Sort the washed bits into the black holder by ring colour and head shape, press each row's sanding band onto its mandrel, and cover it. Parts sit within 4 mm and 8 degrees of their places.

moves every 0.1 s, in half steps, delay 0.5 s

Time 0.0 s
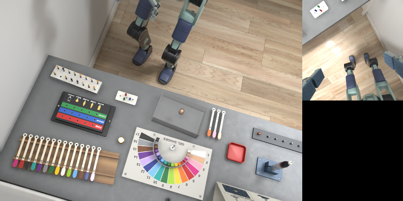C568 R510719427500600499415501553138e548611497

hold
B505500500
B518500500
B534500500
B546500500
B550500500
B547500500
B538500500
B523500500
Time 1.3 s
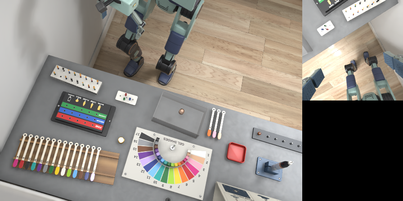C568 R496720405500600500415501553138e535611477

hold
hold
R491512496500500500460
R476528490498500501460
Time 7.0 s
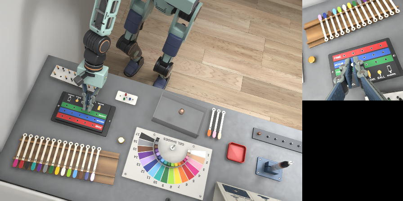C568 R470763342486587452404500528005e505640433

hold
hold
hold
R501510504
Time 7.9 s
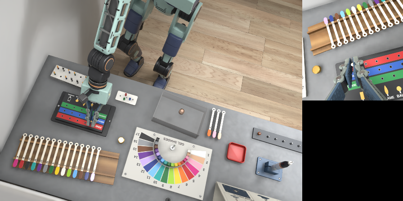C568 R473770332486586452404500528005e507648424

R500518500
R501518502
R501510502
R502504501502498499500
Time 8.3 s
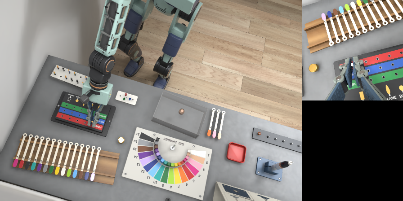C568 R474774333486586452404500528005e506650424

hold
hold
R501500502500500500510
R501500502500500500507
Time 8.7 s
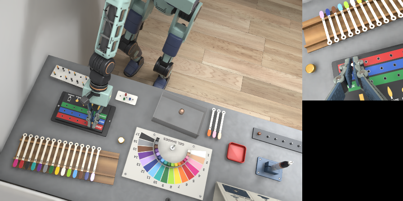C568 R473777332486586451404500528005e506652422

hold
hold
R499496498
R500480500
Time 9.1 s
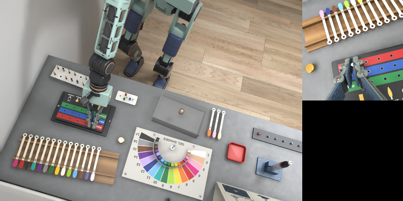C568 R473777332486587452404500527005e505653422

R500460500
R499452502
R493458510
R478468531500504500500
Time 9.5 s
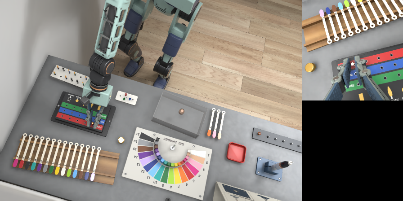C568 R474778333486587452404500527013e505653422

R464476554500510500500
R451486575500512500500
R445496585502514499500
R442502588501514498500
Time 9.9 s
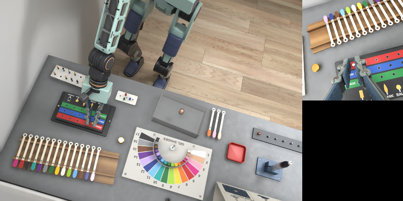C568 R473769333486586452404500527013e507648425

R442502588500514500500
R441504590500514500500
R442504588500514500500
R440504588502514499500
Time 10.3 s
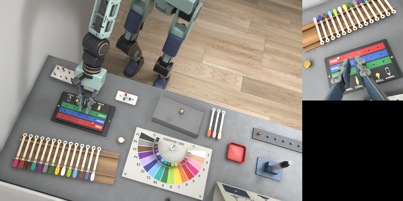C568 R465765346483586453406500534013e504641432

R442504588502514499500
R443504585500514500500
R445508585500514500500
R452514572500512500500
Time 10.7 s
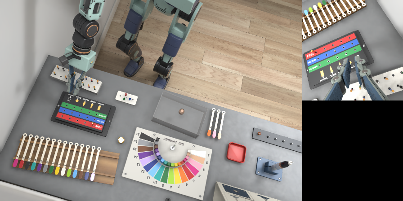C568 R452765365478586455410500544013e497637443

R464518554500508500500
R478520533
R492518515
R499510502
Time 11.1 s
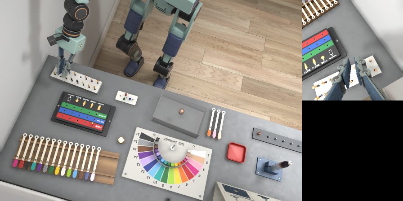C568 R439766385473587458415500553013e490635455

hold
hold
R500500500
R500502500
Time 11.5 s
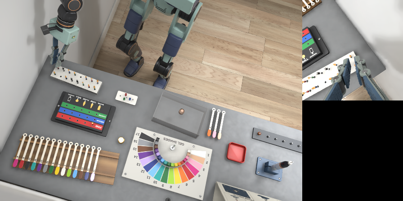C568 R432770395471587459418500557013e484637463

R500512500
R500522500
R498528501
R500530500
R500522500
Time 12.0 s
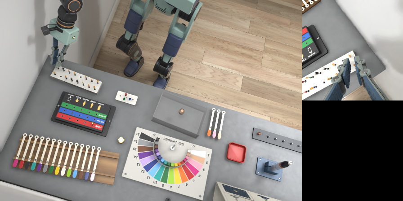C568 R432771395471587459418500557013e483638463

R500516500
hold
R500502500
R500500500500500500487
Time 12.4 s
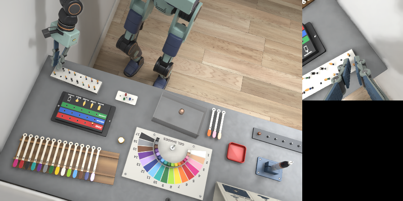C568 R432776395471587459418500557013e481641462

hold
hold
hold
hold
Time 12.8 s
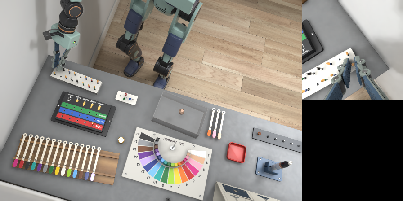C568 R431779395471587459418500557013e479643461

hold
R500496500
R500480500
R502460499
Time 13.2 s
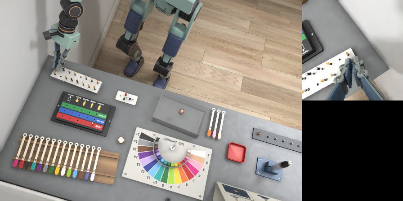C568 R431779395471587459418500557005e479643461

R503446495
R505442488
R516452470500496500500
R529462448500492500500
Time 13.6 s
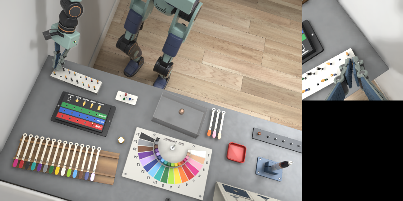C568 R431778395471587459418500557004e479643461

R541478426502488499500
R546490414500486500500
R551498410500484500500
R551500410500484500500
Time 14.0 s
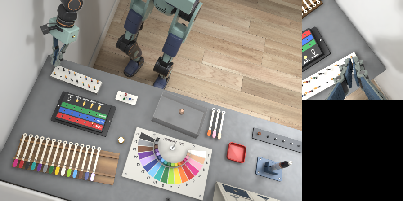C568 R432768394471586459418500557004e485636463

R550500408498486501500
R550502406498486501500
R550500408500486500500
R550502408500484500500
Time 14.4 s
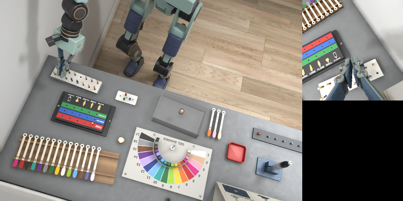C568 R442762377476587457413500549004e491634455

R550506413498482501500
R544514423498484501500
R535520440498490501500
R522526460
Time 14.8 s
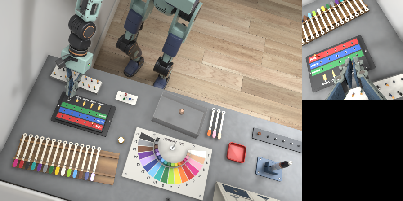C568 R453763357481587454408500539004e497638443

R511526480
R503522495500500500500
R500512500
hold
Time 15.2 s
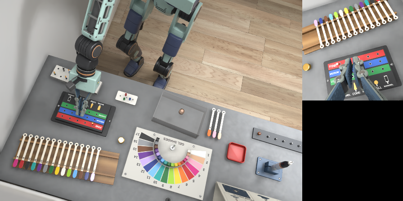C568 R464765339486587452404500527004e500644432

hold
hold
R498510501
R498518501
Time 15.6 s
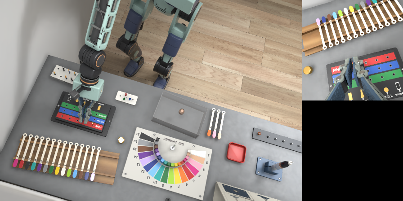C568 R466769335487587452404500527004e501649428

R498520501
R498516501
R500514500
R500514500
R500516500
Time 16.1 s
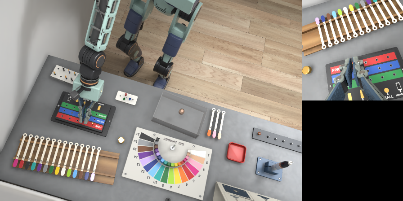C568 R466771335487587452404500527004e501650427

R501516502500500500510
R501510502500500500507
R500502500
hold
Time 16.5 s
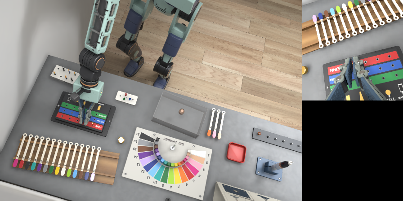C568 R465775335487587452404500527004e500652426

R500496500
R500480500
R500462500
R501456502
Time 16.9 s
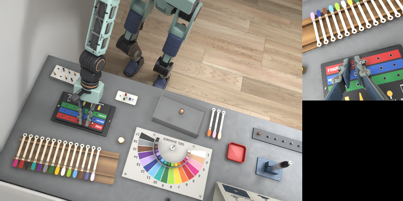C568 R465777335487587452404500527012e499654426

R501462510
R499472534500502500500
R499480563500504500500
R500488585500504500500
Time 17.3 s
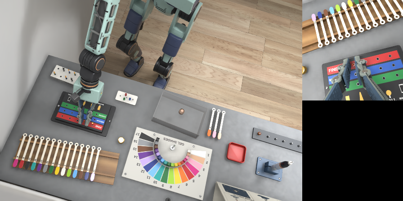C568 R465774335486587452404500527013e499653426

R502498599500506500500
R501506604499506498500
R502508601501506498500
R500512587
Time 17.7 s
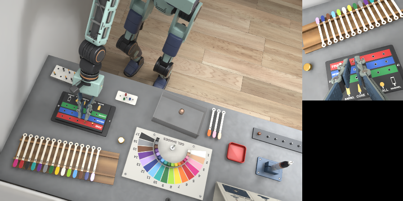C568 R465767340486587452404500528013e501646430

R502514566502504499500
R500516542
R500514523
R501510510
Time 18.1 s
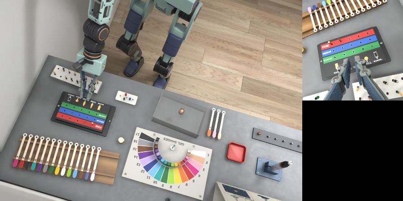C568 R465767361484586452405500532013e498637442

R501504502500500500500
hold
hold
R500512500
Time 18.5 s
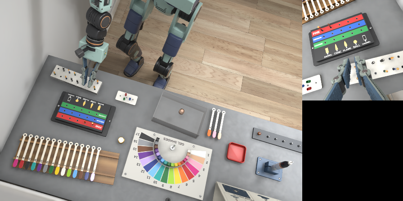C568 R466770374483587453406500534013e495634450

R501524502
R500532500
R500530500
R502524499
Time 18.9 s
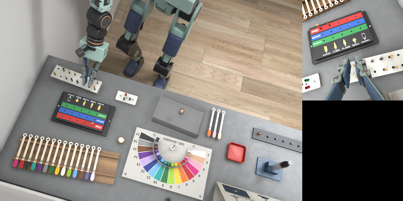C568 R466771375483587453406500534013e494635450

R502516499
R501508502
R500502500
R500500500
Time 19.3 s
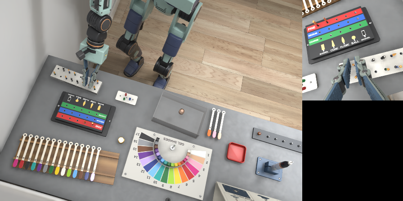C568 R466776375483587453406500534013e492638449

R500500500500500500487
hold
hold
hold
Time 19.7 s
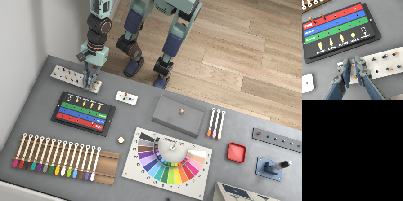C568 R466779375483587453406500534013e490640447

hold
hold
hold
hold
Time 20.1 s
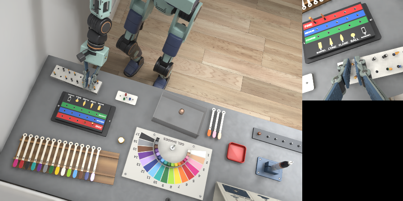C568 R466779375483587453406500534013e490640447

R500496500
R500478500
R500458500
R498446494
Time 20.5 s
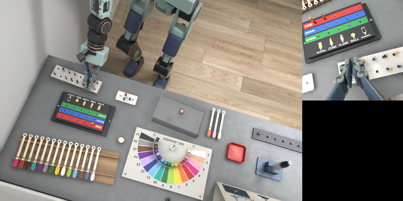C568 R466779375483587453406500534004e490640447

R496444485
R490454457500498500500
R484466430500496500500
R480484408500494500500
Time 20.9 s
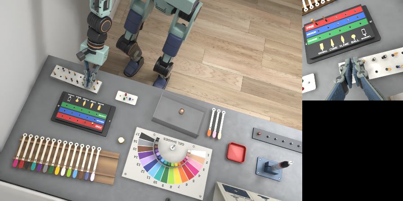C568 R466776375483587453406500534004e491639448

R479496398500494500500
R478504396499494502500e502548437
R480510402499494502500e501552439
R483518421498494501500e498552451
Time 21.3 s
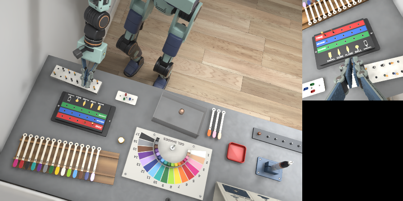C568 R465765371483587453406500534004e497633450

R487526448e496544464
R495526474e492530479
R498522492e493518492
R500512500e495508497
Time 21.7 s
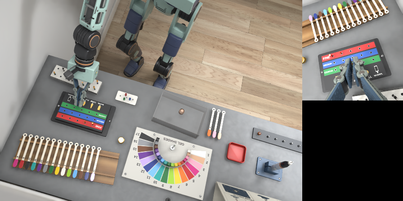C568 R460764347486587453404500529004e498640439

Re498502499
hold
hold
R500512500
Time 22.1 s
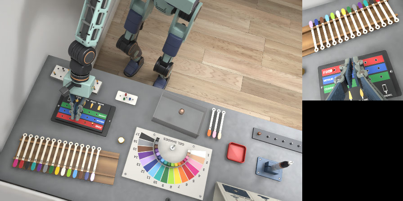C568 R458769337487587452404500527004e497650430

R500520500
R499520498
R498514499
R500514500
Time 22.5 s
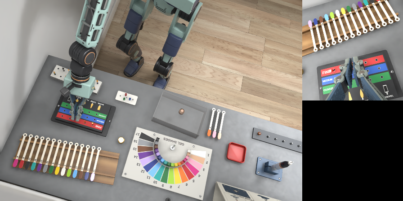C568 R458770337487587452404500527004e496651430

R501516502
R501516502
R500514500500500500510
R500510500500500500507
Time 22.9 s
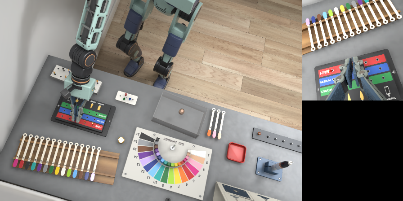C568 R458773337487587452404500527004e496653429

hold
hold
R500496500
R500482500
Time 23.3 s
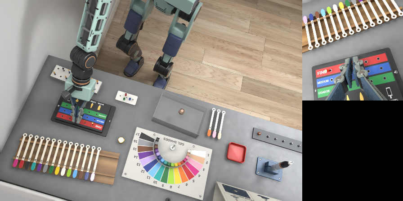C568 R458777337487586452404500527004e495655428

R500464500
R499456502
R502460508
R505470526
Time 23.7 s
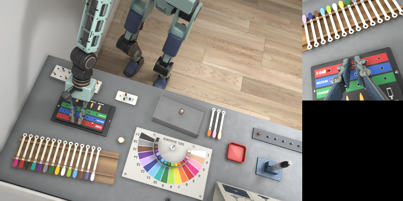C568 R458777337487586452404500527013e494656428

R512478549500502500500
R517486574500504500500
R522494591502506499500
R524502597
